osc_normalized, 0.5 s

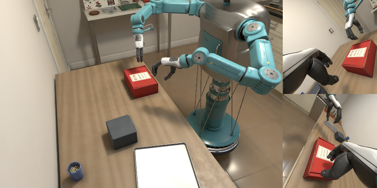R 570 -85 145, 0 0 -100, 41 91 0, 44, tips 15 17 125, 21 75 126, 4 76 126. L 560 197 184, 35 -25 -90, -74 52 -43, 42, tips 15 -18 124, 21 -75 125, 4 -75 125. Base. Camera 914 1007 769, -23 -75 -62, -94 33 -6

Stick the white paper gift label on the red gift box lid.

[-0.010, -0.613, 0.225, -0.001, -0.003, -0.281, 0.12, -0.001, 0.006, 0.000, 0.000, 0.000, 0.000, 0.000, 0.000, 0.000, 0.000, 0.000, 0.000, 0.000, 0.000, 0.000, 0.12, 0.000, 0.000, 0.000, 0.000, 0.000, 0.000, 0.000, 0.000, 0.000, 0.000, 0.000, 0.000]
